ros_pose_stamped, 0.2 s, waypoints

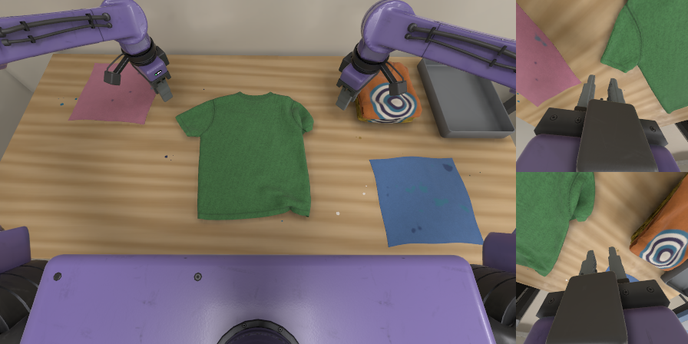R 534 -227 154, 6 0 -100, 70 -71 4, 26. L 578 260 133, 6 0 -100, -71 -70 -4, 26. Base. Head 0 66. Camera 107 0 654, 41 0 -91, 0 -100 0
right_pose: {position: {x: 0.5341, y: -0.2266, z: 0.1544}, orientation: {x: 0.925, y: 0.379, z: 0.028, w: 0.013}}
right_gripper: {position: 0.0258}
left_pose: {position: {x: 0.5781, y: 0.2605, z: 0.1333}, orientation: {x: -0.922, y: 0.387, z: -0.025, w: 0.012}}
left_gripper: {position: 0.0263}
base: {forward: 0.0000, left: 0.0000, turn_left: 0.000}
head: {pan: 0.002, tilt: 1.153}

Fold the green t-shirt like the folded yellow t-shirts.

right_pose: {position: {x: 0.5344, y: -0.2276, z: 0.1532}, orientation: {x: 0.925, y: 0.378, z: 0.024, w: 0.011}}
left_pose: {position: {x: 0.5785, y: 0.2606, z: 0.1321}, orientation: {x: -0.922, y: 0.387, z: -0.022, w: 0.011}}
head: {pan: 0.002, tilt: 1.151}
